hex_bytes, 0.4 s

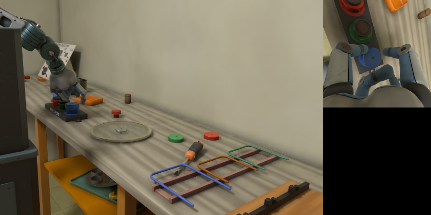R -362 285 1210, 18 83 53, 95 0 -31, 67, tips 0 -44 157, 33 0 157, 0 43 158, 24 0 98. Base. Camera 370, 1 24 97, 100 -4 0

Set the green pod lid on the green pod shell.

7A8C4376E6B97FE9E694C800800800800800800800800800800800800800800800
